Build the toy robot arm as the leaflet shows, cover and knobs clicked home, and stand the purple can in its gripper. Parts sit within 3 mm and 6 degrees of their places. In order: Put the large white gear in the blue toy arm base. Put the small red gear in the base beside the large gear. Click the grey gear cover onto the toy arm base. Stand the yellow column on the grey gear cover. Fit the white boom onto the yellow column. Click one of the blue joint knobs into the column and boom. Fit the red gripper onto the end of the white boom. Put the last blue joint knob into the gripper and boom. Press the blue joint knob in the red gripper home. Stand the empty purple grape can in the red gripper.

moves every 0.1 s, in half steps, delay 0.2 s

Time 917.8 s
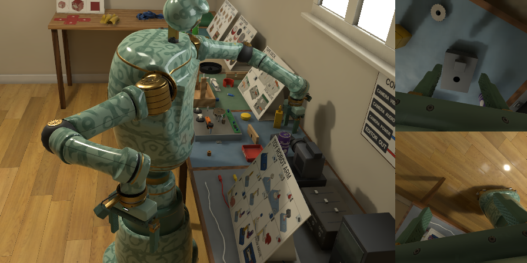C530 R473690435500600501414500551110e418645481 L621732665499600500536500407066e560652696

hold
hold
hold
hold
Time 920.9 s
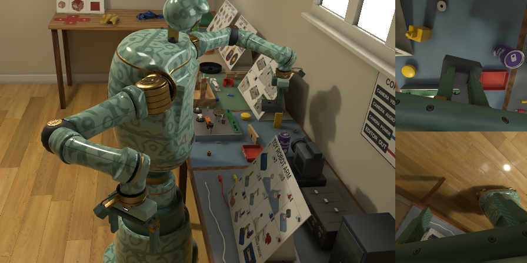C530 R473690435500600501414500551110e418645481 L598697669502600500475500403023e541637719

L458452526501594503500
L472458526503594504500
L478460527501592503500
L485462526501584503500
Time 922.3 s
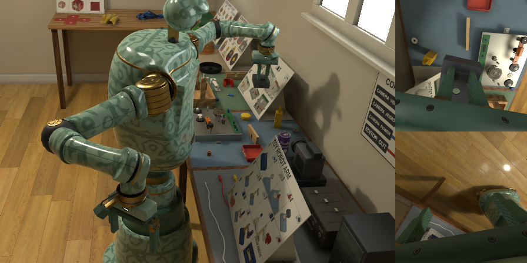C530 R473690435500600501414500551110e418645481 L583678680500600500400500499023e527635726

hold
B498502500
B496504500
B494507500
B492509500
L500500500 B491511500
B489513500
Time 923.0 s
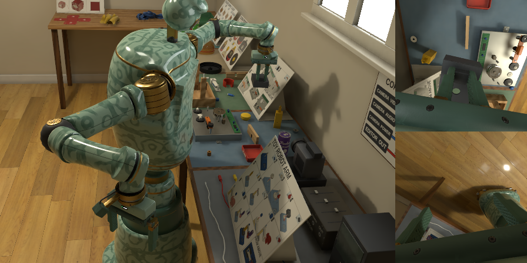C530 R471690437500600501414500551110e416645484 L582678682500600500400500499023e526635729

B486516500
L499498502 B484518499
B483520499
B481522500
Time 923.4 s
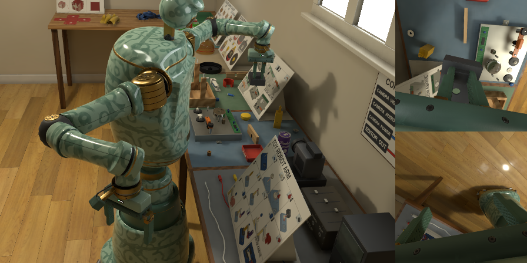C530 R467690444500600501414500551110e412645492 L578678689500600500400500499023e522635736

B479524500
B477526500
B476527499
B474529499
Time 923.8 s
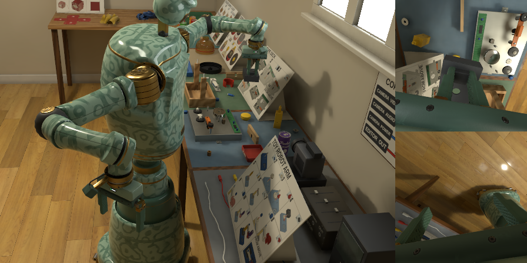C530 R460690455500600501414500551110e405645503 L571678700500600500400500500023e515635748

B473531500
B472533500
B471534499
B469535499
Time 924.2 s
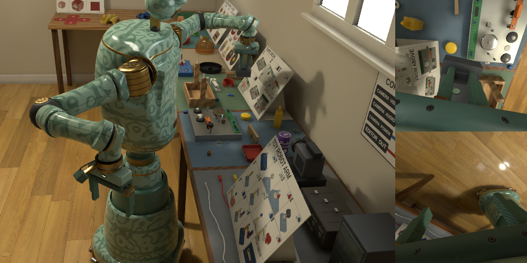C530 R451690470500600501414500552110e396645518 L563678714500600500400500500023e506635763

B468536500
B467538500
B466538499
B466539499
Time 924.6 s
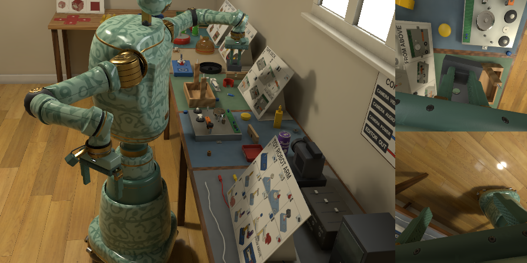C530 R441690487500600501414500552110e385645536 L552678731500600500400500500023e496635780

B465541499
B465540500
B464541500
B464541499
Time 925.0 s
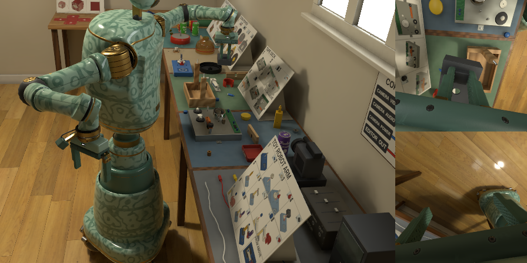C530 R429690507500600501415500552110e373645556 L541678750500600500400500500023e484635800

B463542499
B464541500
B464542500
B464542499
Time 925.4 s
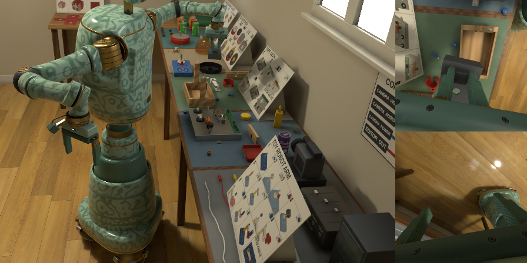C530 R417690527500600501415500552110e361645576 L529678771500600500400500500023e473635820

B464541499
B465540499
B465540499
B465539500
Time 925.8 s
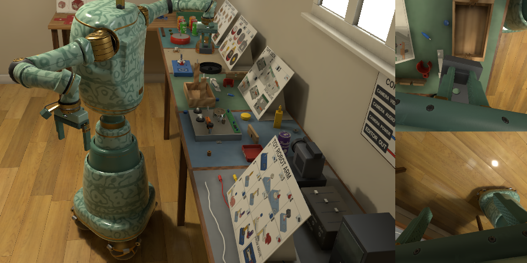C530 R404690547500600501415500552110e349645597 L518678791500600499400500500023e461635840

B466539500
B467538499
B469536499
B469535500
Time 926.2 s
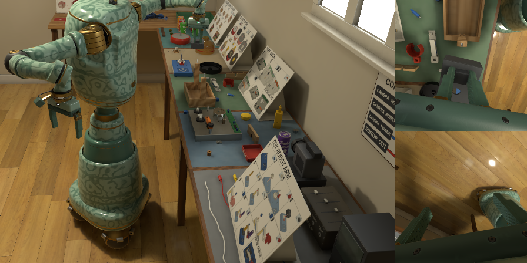C530 R393690567500600501415500552110e338645616 L506678810501600499400501501023e450635859

B470533500
B472532499
B473531499
B474529500
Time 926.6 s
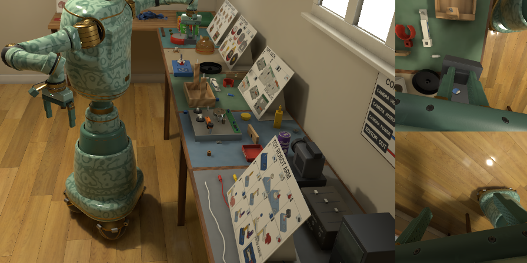C530 R383690584500600501415500552110e328645633 L497678827500600499400500501023e441635875

B476527500
B478526499
B479524499
B481522500
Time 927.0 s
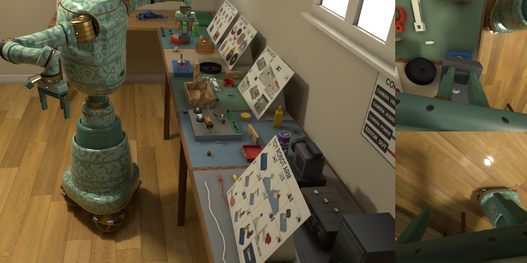C530 R374690598500600501415500553110e320645647 L489678841501600499400501501023e433635889

B483520500
B485518500
B486516500
B488513500
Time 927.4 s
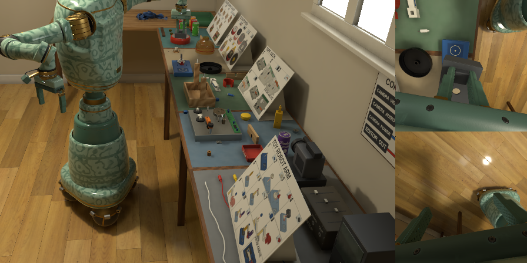C530 R368690608500600501415500553110e314645657 L483678851501600499400501501023e427635899

B490511500
B492509500
B494507499
B497504500
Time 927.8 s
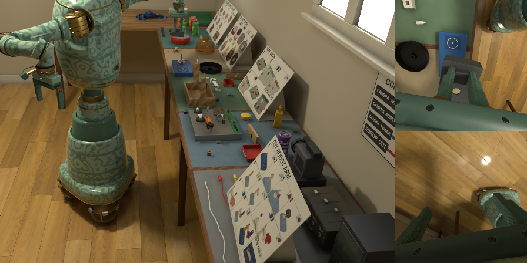C530 R364690615500600501415500553110e310645662 L479678857501600499400501501023e424635905

hold
hold
hold
hold
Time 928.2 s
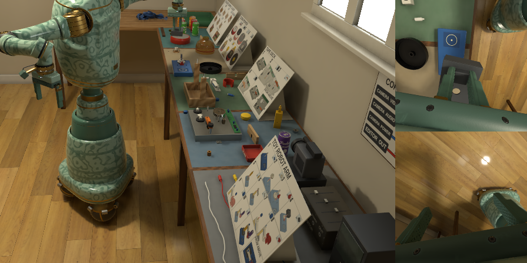C530 R364690616500600501415500553110e310645663 L478678859500600499400500501023e423635906

L494522513500498500500
L489550523500494500500
L483578536500490500500
L476598544500486500500
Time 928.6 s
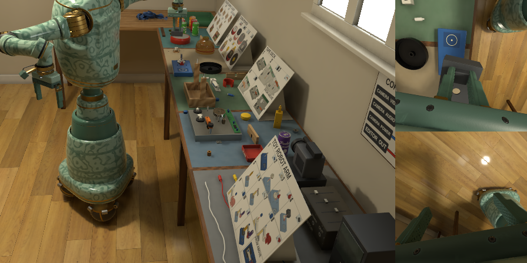C530 R364690616500600501415500553110e310645663 L478681861500600500400500500023e421636907

L474606550500486500500
L475602548500486500500
L482578538500490500500
L487556527500494500500
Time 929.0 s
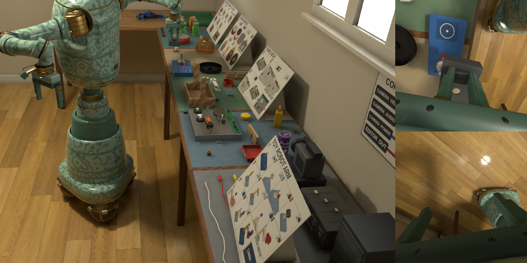C530 R364690616500600501415500553110e310645663 L473702870500600499400500490023e412638910

L493528514
L496508505500498500500
hold
hold
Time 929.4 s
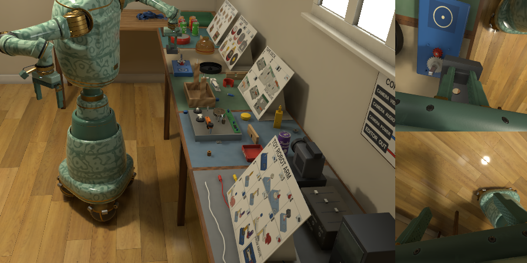C530 R364690616500600501415500553110e310645663 L471713875500600499401499486023e411638911

L522500504
L545502508
L557502510
L559504511503500499500
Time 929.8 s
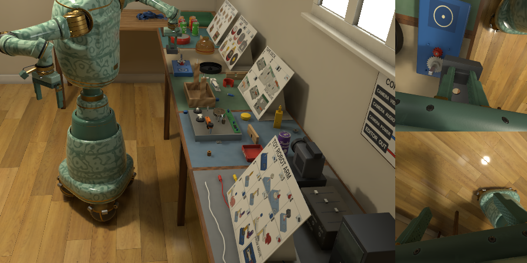C530 R363690616500600501415500553110e310645663 L474712875499600499401499486023e414639910

L550514511
L538526509
L520534505
L506538501
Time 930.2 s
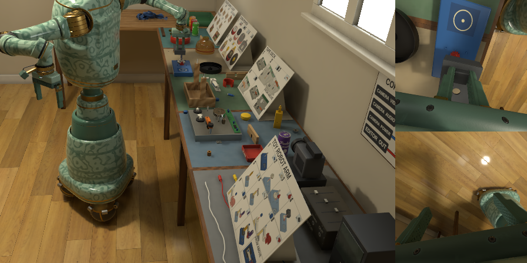C530 R364690616500600501415500553110e310645663 L485715877499600500401499486023e422642906

L500534500
L500526500
L500516500
L500514500
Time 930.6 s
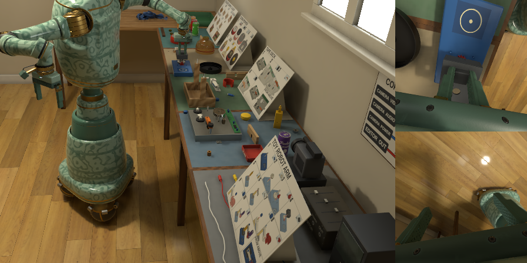C530 R364690616500600501415500553110e310645663 L487722877499600500401499486023e424644905

L497518501
L497522501
L500522500500502500500
L500520500
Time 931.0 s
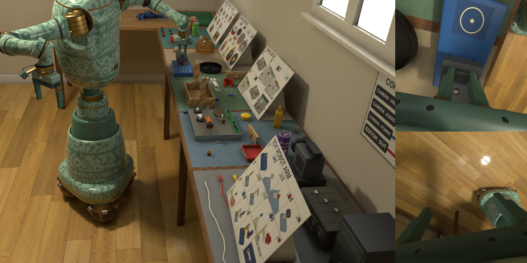C530 R364690616500600501415500553110e310645663 L487726878499600500401500486023e425645905

L500516500e509498495
L500514500
L500512500
L498512499
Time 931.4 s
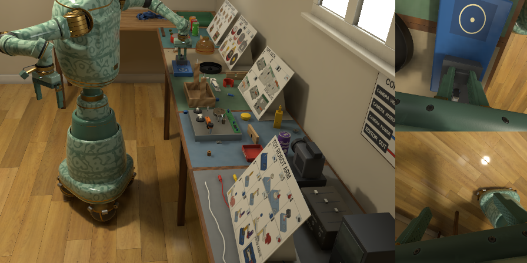C530 R364690616500600501415500553110e310645663 L487730877499600500401499486023e427646904

L500512500
L499516502
L499520502
L499526502
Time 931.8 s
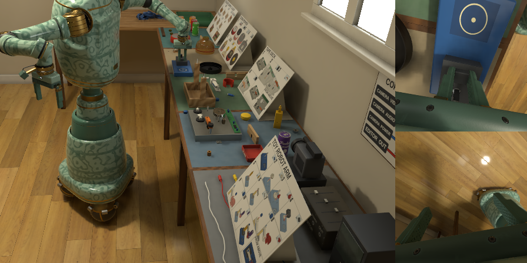C530 R363690616500600501415500553110e310645663 L487732877500600501401500486023e427646904

hold
hold
hold
L499518502
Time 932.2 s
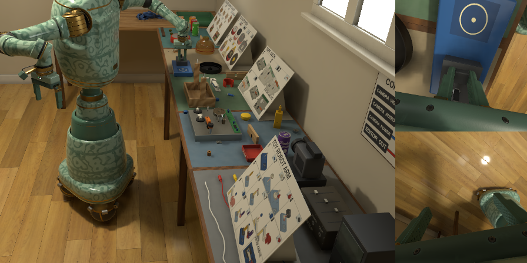C530 R363690616500600501415500553110e310645663 L487732877500600501401500486023e427646903

L499510502
L499502502
L499496502
L500496500
hold
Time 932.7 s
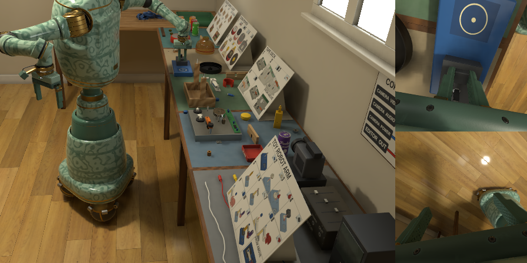C530 R364690616500600501415500553110e310645663 L487732877500600500401500486023e427646904

hold
L500494500
L500492500
hold
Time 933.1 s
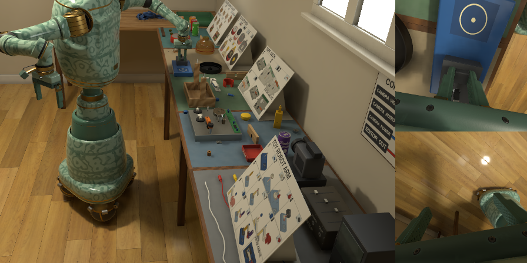C530 R364690616500600501415500553110e310645663 L487731877500600500401500486023e427646904

hold
hold
L497504501
L497510501
L500514500
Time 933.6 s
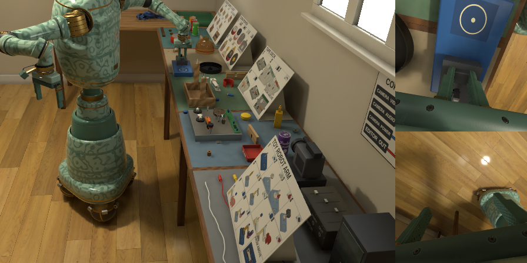C530 R364690616500600501415500553110e310645663 L487731877500600500401500486023e427646904

L500514500
L499516502
L499520502
L499526502
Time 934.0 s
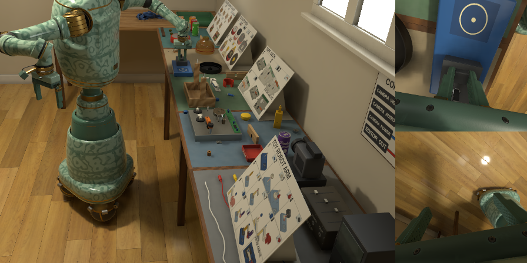C530 R363690616500600501415500553110e310645663 L487732877500600501401500486023e427646904

L499530502
L499532502
hold
hold
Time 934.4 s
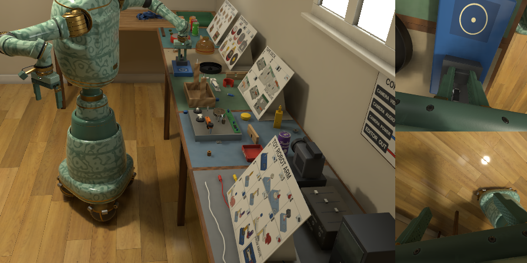C530 R363690616500600501415500553110e310645663 L487732877500600501401500486023e427646903

L499532502497500501500
hold
L499532502495500502500
hold
L499532502
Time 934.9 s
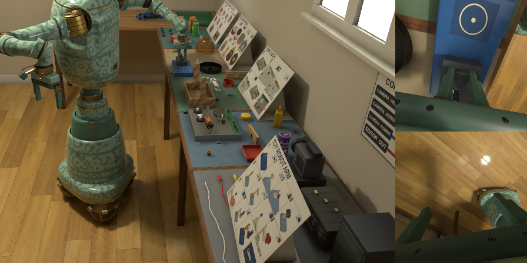C530 R363690616500600501415500553110e310645663 L487732877500600499401500486023e427646904

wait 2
L499522502
L499514502
L499504502500500500500
L499496502
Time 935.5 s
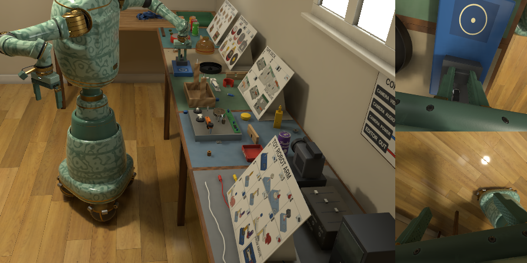C530 R363690616500600501415500553110e310645663 L487732877500600499401500486023e426646904

hold
L501494503
hold
hold
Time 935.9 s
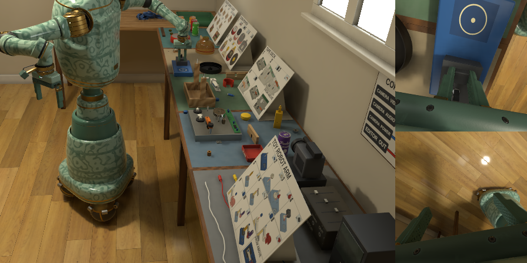C530 R364690616500600501415500553110e310645663 L487732877500600498401500487023e426646904

hold
hold
L500498500
L500500500502500501513
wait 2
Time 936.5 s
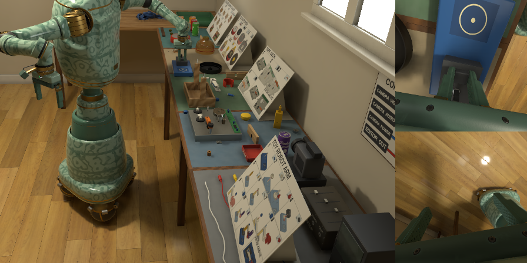C530 R364690616500600501415500553110e310645663 L487732878500600499401500487027e426646904

hold
L500496500
L505476498
L512454497498494499505
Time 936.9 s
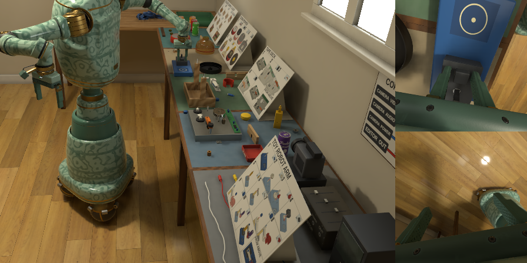C530 R364690616500600501415500553110e310645663 L487732878500600499401500487036e426646904

L521444494499474497500
L526446493497450496511
L527452491495428496500
L526456493496412494507
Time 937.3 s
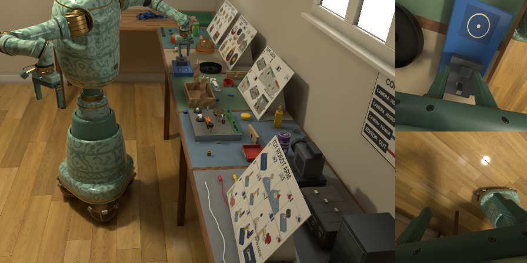C530 R364690616500600501415500553110e310645663 L491721877502600498405501468049e426644904

L523458493496406494500
L526456493496406494507
L528454493495408493500
L528458493496416494503e514486494
